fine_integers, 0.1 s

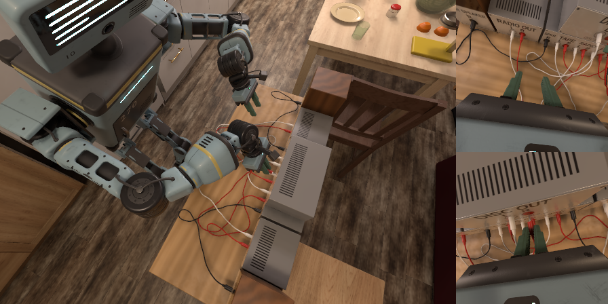R 637 -8 146, 49 0 -87, 1 -100 1, 10. L 507 199 185, 50 1 -87, 1 -100 0, 40. Base. Camera 641 -306 844, -21 39 -90, 90 43 -2
63744,-759,14561,30360,219,8009,1000,50666,19879,18548,-30298,-213,-8134,4018,0,0,0

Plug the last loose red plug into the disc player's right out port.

64565,-688,14562,30363,232,8014,0,50669,19888,18542,-30294,-217,-8142,4018,12,-3,-1
